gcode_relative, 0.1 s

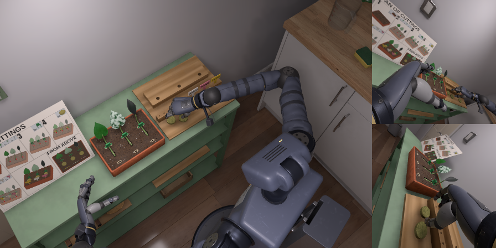R 570 -151 79, 31 6 -95, 62 74 25, 37, tips 15 11 124, 14 82 125, 6 44 74, -10 40 66, -21 39 59. L 516 303 254, 1 -98 -19, -100 -2 6, 96, tips 15 12 123, 21 -106 124, 4 -106 125, -13 -107 122, -28 -104 102. Base. Camera 56 451 1480, 29 -38 -88, -78 -63 2

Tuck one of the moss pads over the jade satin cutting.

T1 G91 G1 X0.6 Y-0.1 Z0.0 A-2.0 B-0.5 C3.5 S37.8
